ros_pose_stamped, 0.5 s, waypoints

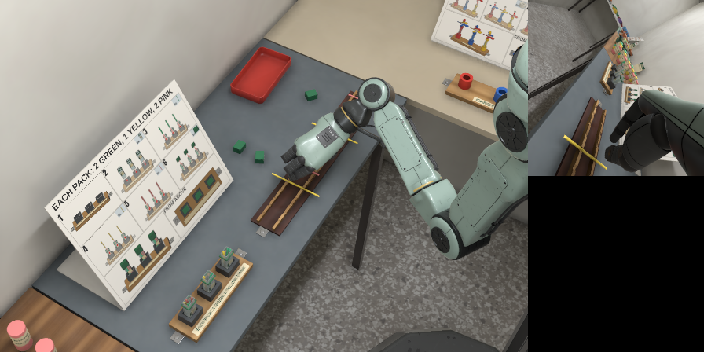R 526 -109 78, 48 2 -88, 26 95 16, 0, tips 19 43 149, 21 70 151, 8 52 90, -13 48 80. Base. Camera 132 928 1449, 26 -57 -78, -90 -43 1
pose: {position: {x: 0.5262, y: -0.1094, z: 0.0776}, orientation: {x: 0.146, y: 0.958, z: 0.046, w: 0.242}}
gripper: {position: 0.0000}
thumb: {thumb_x: 0.0190, thumb_y: 0.0426, thumb_z: 0.1490}
index: {index_x: 0.0214, index_y: 0.0700, index_z: 0.1505}
middle: {middle_x: 0.0080, middle_y: 0.0524, middle_z: 0.0899}
ring: {ring_x: -0.0132, ring_y: 0.0481, ring_z: 0.0797}
base: {forward: 0.0000, left: 0.0000, turn_left: 0.000}

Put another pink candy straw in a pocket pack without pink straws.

pose: {position: {x: 0.5159, y: -0.1713, z: 0.0455}, orientation: {x: 0.088, y: 0.937, z: 0.016, w: 0.338}}
gripper: {position: 0.0005}
thumb: {thumb_x: 0.0189, thumb_y: 0.0426, thumb_z: 0.1490}
index: {index_x: 0.0211, index_y: 0.0699, index_z: 0.1505}
middle: {middle_x: 0.0080, middle_y: 0.0524, middle_z: 0.0900}
ring: {ring_x: -0.0132, ring_y: 0.0481, ring_z: 0.0798}
